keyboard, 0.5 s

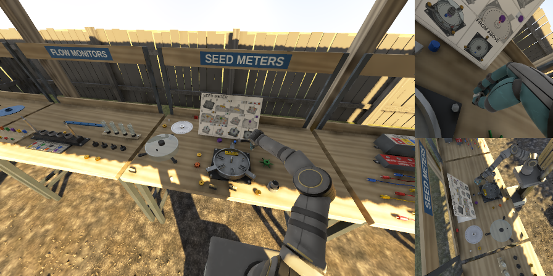R 283 620 618, 3 100 5, 47 -6 88, 5, tips 13 30 104, 20 44 105, 5 50 106. Base. Head 11 41. Camera 669, 0 66 75, 100 0 0

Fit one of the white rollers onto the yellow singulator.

> a102 r10 s24 q5 x5 middle 0 -1 -1
